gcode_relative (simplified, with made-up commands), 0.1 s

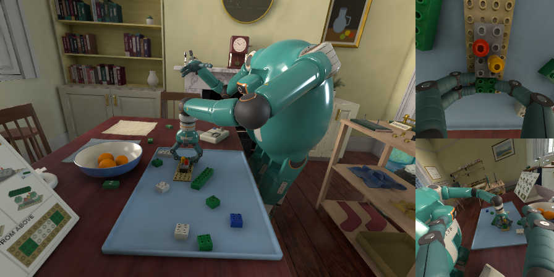R 352 -217 375, 8 99 -11, 95 -11 -28, 126, tips 0 -75 146, 12 74 147, -12 74 147. L 435 100 22, 2 -1 -100, 97 -25 2, 27, tips 0 23 129, 12 -20 130, -12 -20 130. Base. Camera 526 843 427, -22 -90 -37, -98 21 5

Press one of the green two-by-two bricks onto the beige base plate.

T2 G91 G1 X0.3 Y-0.2 Z0.8 A0.0 B0.0 C0.0 S30.6
T2 M100 (thumb) 0.0 1.7 0.2
T2 M100 (index) 0.0 -2.1 0.2
T2 M100 (middle) 0.0 -2.2 0.3
